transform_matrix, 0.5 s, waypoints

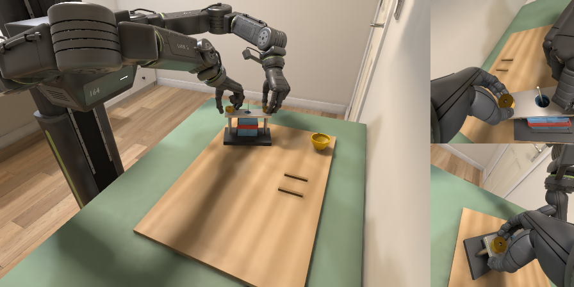R 447 135 902, 0 0 -100, 52 85 0, 39, tips 13 13 104, 20 65 105, 5 65 105, -9 34 55, -18 32 50. L 555 180 901, -17 -17 -97, -72 70 0, 19, tips 13 -24 104, 20 -56 105, 6 -55 105, -8 -36 47, -18 -35 43. Base. Camera 736 -518 1261, -38 73 -57, 90 44 -4
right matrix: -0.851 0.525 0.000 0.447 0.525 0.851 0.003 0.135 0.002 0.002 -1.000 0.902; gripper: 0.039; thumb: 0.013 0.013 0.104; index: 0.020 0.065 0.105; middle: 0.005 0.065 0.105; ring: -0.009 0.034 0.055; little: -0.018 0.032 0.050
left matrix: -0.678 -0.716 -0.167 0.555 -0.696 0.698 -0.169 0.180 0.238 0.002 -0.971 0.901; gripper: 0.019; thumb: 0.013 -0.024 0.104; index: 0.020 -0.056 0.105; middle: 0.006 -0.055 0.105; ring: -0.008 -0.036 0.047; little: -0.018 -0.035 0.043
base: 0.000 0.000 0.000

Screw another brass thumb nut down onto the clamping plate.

right matrix: -0.924 -0.379 -0.043 0.450 -0.382 0.921 0.075 0.136 0.012 0.086 -0.996 0.903; middle: 0.006 0.066 0.105; little: -0.018 0.032 0.049
left matrix: -0.677 -0.715 -0.172 0.554 -0.696 0.699 -0.167 0.180 0.239 0.007 -0.971 0.897; gripper: 0.004; thumb: 0.016 -0.050 0.094; index: 0.018 -0.040 0.099; middle: 0.005 -0.044 0.100; ring: -0.008 -0.035 0.047; little: -0.018 -0.034 0.043
